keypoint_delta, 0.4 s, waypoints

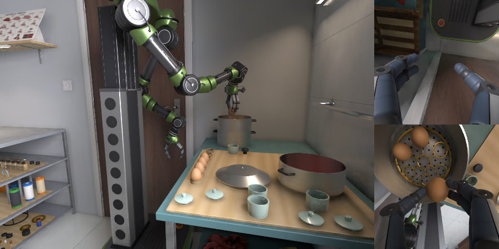R 269 135 1255, 1 100 -5, 30 -5 -95, 33, tips 0 -25 145, 12 24 147, -12 25 147. L -89 452 1331, 14 99 -3, -96 15 23, 64, tips 0 41 145, 12 -40 146, -12 -40 146. Base. Camera 1163, 0 18 98, 100 1 0

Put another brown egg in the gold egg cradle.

R524559540501500485505502519t500507498i500493498m500492498 L499500499505500500496501502t500499500i500500500m500500500
